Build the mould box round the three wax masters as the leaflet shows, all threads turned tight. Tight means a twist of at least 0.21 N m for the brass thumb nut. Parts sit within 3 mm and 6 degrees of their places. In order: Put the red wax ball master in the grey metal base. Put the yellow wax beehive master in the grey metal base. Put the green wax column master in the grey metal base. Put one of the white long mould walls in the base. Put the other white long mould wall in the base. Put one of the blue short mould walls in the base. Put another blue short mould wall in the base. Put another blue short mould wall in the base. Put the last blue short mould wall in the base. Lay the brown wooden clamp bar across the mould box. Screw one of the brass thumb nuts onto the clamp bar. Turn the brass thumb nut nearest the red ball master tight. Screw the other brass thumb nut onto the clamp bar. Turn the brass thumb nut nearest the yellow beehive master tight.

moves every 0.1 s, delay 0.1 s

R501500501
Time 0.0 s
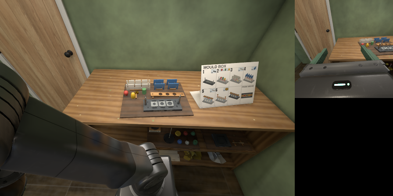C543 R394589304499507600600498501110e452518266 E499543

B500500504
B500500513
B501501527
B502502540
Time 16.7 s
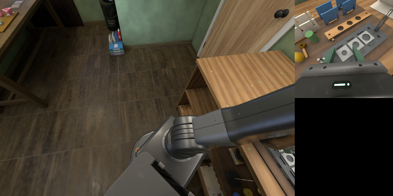C562 R656637244565566462450500414056e589512258 E553562

E615524
E590519
E562513
hold
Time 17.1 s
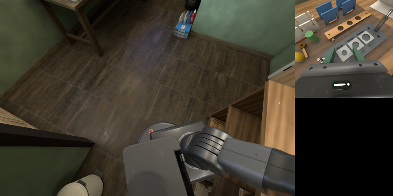C567 R644635175542566438417500444056e590510217 E579567

hold
hold
hold
hold
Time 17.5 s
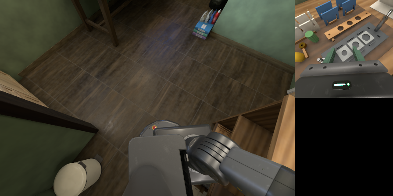C568 R636635158534566433411500454056e587510206 E586569

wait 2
E498499
E487497
E466493
E439487
E412482
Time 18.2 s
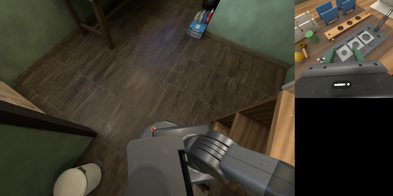C567 R644635174542566438417500444056e590510216 E579567

E387476
E365472
E347468
E333465
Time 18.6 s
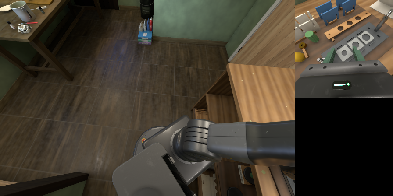C561 R655637256568566468457500410056e587512265 E548561

E325464
E323463
E326464
E334465
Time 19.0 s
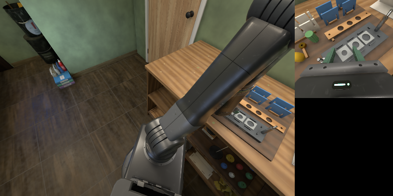C552 R596640356571566523531500405056e541515316 E505552

E347468
E365472
E387476
E412482
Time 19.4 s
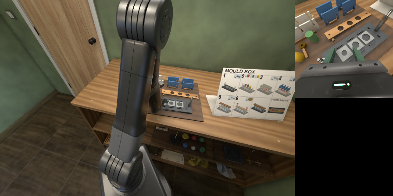C544 R506642389545566560580500440056e484517324 E470544

E440488
hold
hold
hold
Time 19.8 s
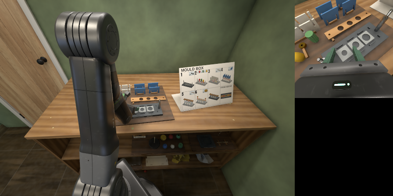C542 R473643387532566568590500457056e465518319 E458542

hold
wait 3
R499491498
R498482496
R497473494
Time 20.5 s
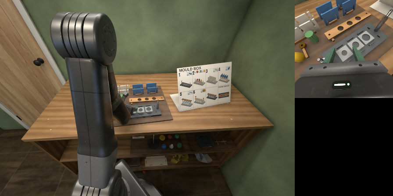C542 R472641386532566568591500458056e464516314 E458542

R497469494
R497469494
R497474494
R498482496
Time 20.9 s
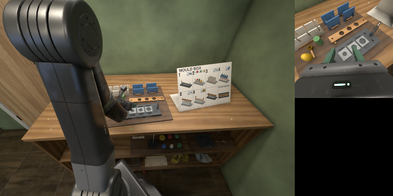C542 R471630384531566568591500458056e461511302 E458542

R499489498
R499494499
hold
hold
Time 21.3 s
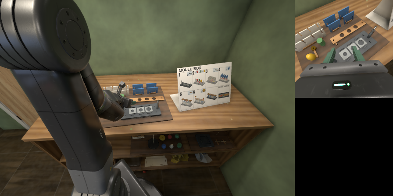C542 R471624383531566568591500458056e460509295 E458542

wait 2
R500500500
hold
R500500500
R500500500
hold
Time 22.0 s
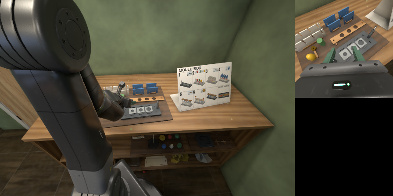C542 R471625383532566568591500458056e460509295 E458542

hold
hold
B495504500
B486510500
B475518500
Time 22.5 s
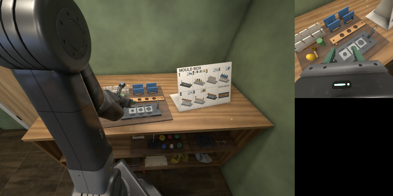C542 R471625383532566568591500458056e460509293 E458542

B466524500
B458530501
B452534501
B449536500
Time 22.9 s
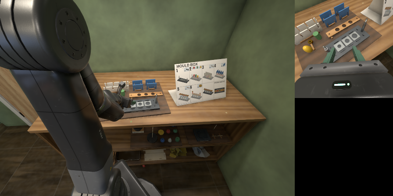C542 R471625383532566568591500458056e460509291 E458542

B447537500
B448537501
B450536501
B455533500
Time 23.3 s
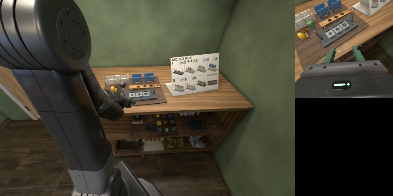C542 R471625384532566568591500458056e460509292 E458542

B461528500
B469521500
B479514500
B490508500
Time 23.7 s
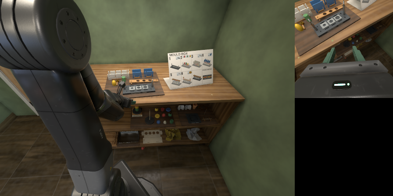C542 R471624384532566568591500458056e460509295 E458542

hold
hold
hold
hold
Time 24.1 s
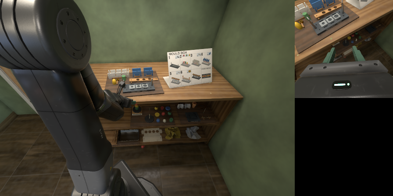C542 R471625383532566568591500458056e460509295 E458542

hold
hold
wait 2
R500503499e500503500
R500507499e500507500
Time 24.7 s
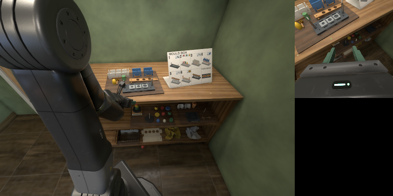C542 R471625383532566568591500458056e460510295 E458542

R500510500e500511500
R499512500e500514499
R499516500e500517499
R500519499e500520499
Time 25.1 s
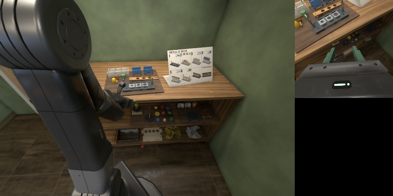C542 R471625384532566568591500458056e460509295 E458542

R500522499e500521501
R500524499e501522504
R500526500e501522506
R500524500e501522504
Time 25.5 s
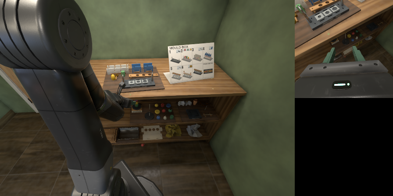C542 R471626383532566568591500458056e460511297 E458542

R499521499e500521500
R499519499e500520498
R499519499e500521499
R500520500e500521500
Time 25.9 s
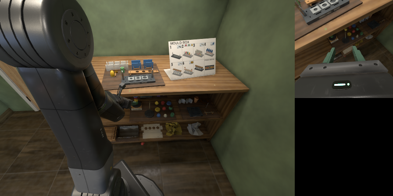C542 R471626383532566568591500458056e460511297 E458542

R500521500e500521501
R500520500e500521500
R499521499e500521500
R499520499e500521499
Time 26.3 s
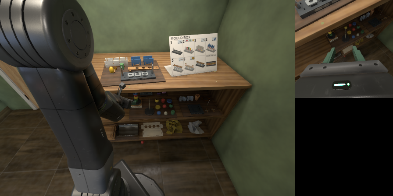C542 R471626384532566568591500458056e460510297 E458542

R500521499e500521501
R500520500e500520501
R500520500e500520501
R499520500e500520500
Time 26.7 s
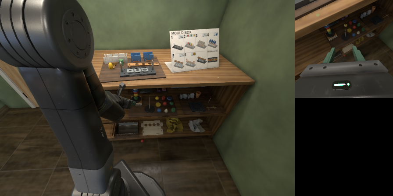C542 R471627383532566568591500458056e460510297 E458542

R500520499e500521499
R500520499e500521498
R500521499e500521500
R499521500e500521501
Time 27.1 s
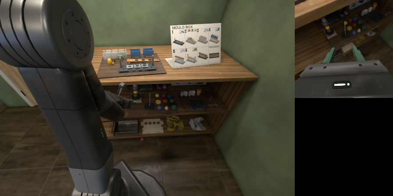C542 R471626383532566568591500458056e460511297 E458542

R500520500e500521500
R500519499e500520498
R500519499e500520498
R499521500e500521500
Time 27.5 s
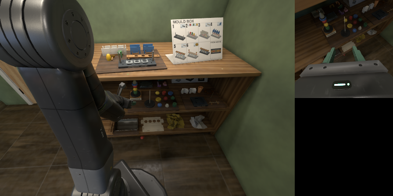C542 R471626383532566568591500458056e460511297 E458542

R499522500e500522501
R500520499e500521499
R500520499e500520500
R500519500e500520500
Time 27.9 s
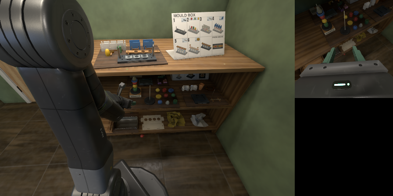C542 R471626383532566568591500458056e460511297 E458542

R500520500e500520500
R499520500e500520499
R499521499e500521500
R500520499e500521499
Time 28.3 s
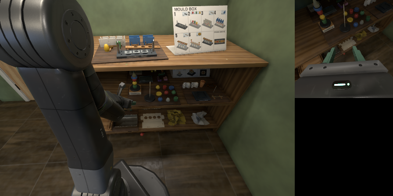C542 R471626384532566568591500458056e460511297 E458542

R500521499e500521500
R500521500e500521500
R500521500e500521501
R500520500e500520500
